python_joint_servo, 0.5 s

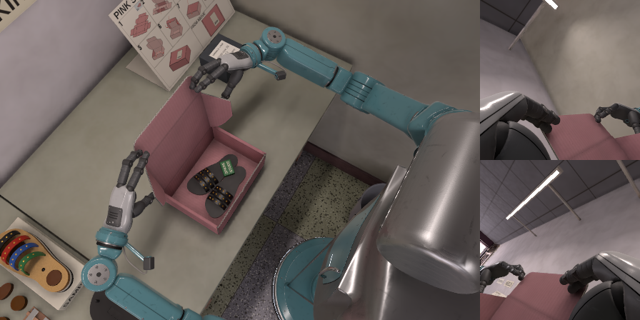R joints 53 29 -24 71 129 -61 -66, 600 -131 1068, 17 87 -47, 28 42 86, 96, tips 13 -13 122, 22 106 124, 4 106 125. L joints 50 20 -8 71 113 -70 -60, 599 127 1069, 16 -87 -47, -28 42 -86, 96, tips 14 14 122, 21 -106 124, 4 -106 125. Torso joints 286. Base. Camera 266 246 1818, 22 -32 -92, -85 -53 -1
right.servo_j([0.926, 0.511, -0.412, 1.237, 2.254, -1.062, -1.151])
right.gripper.move(0.096)
right.move_thumb(0.013, -0.013, 0.122)
right.move_index(0.022, 0.106, 0.124)
right.move_middle(0.004, 0.106, 0.125)
left.servo_j([0.877, 0.341, -0.140, 1.240, 1.966, -1.221, -1.044])
left.gripper.move(0.096)
left.move_thumb(0.014, 0.014, 0.122)
left.move_index(0.021, -0.106, 0.124)
left.move_middle(0.004, -0.106, 0.125)
torso.move(0.286)
base.move(0.000, 0.000, 0.000)

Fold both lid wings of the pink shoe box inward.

right.servo_j([0.822, 0.392, -0.309, 1.198, 2.386, -1.055, -1.173])
right.move_thumb(0.019, -0.012, 0.123)
right.move_middle(0.003, 0.107, 0.125)
left.servo_j([0.794, 0.229, -0.056, 1.204, 2.086, -1.189, -1.045])
left.gripper.move(0.089)
left.move_thumb(0.018, 0.009, 0.124)
left.move_index(0.021, -0.105, 0.125)
left.move_middle(0.004, -0.106, 0.126)
